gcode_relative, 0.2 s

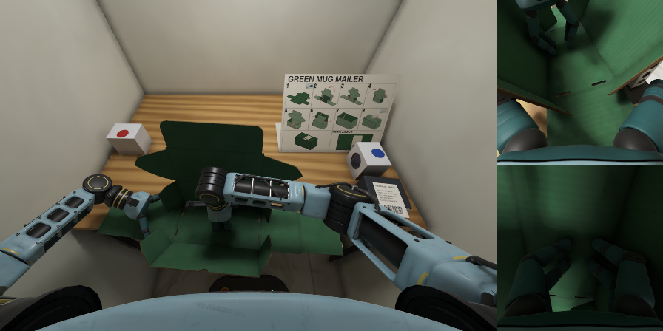R 332 83 797, 1 0 -100, 100 5 1, 28, tips 19 -20 130, 19 25 131, -19 18 130, -19 -24 130. L 329 249 810, -20 -85 -49, -93 33 -18, 112, tips 19 94 113, 19 -95 112, -19 -94 113, -19 95 113. Base. Head 0 54. Camera 122 1 1386, 58 0 -81, 0 -100 0

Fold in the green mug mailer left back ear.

T1 G91 G1 X0.1 Y0.3 Z-0.1 A0.0 B0.0 C0.0 S26.6
T1 M100 (thumb) -1.0 -1.3 -0.1
T1 M100 (index) 0.0 -1.9 0.2
T1 M100 (middle) 0.0 2.0 0.0
T1 M100 (ring) 0.0 1.1 0.9
T2 G91 G1 X-4.0 Y-11.2 Z-2.2 A-1.8 B0.0 C6.8 S111.7
T2 M100 (index) 0.0 0.1 1.0
